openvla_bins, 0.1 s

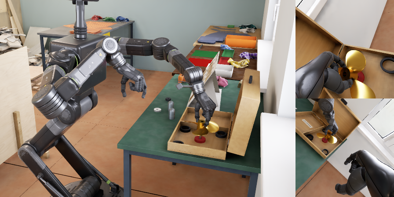R -56 -16 1359, -2 93 36, 99 6 -10, 41, tips 15 8 124, 15 85 126, 6 43 74, -10 40 66, -21 39 60. L 251 110 1532, -5 90 43, -59 -38 71, 19, tips 18 -23 124, 18 -71 126, 6 -45 63, -10 -43 56, -22 -42 51. Base. Camera 1556, 2 -93 -36

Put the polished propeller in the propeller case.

128 128 128 128 128 128 110 128 128 128 128 128 128 128 128 128 128 128 128 128 128 128 128 129 128 128 128 128 11 128 128 128 128 128 128 128 128 128 128 128 128 128 128 128 128 128 128
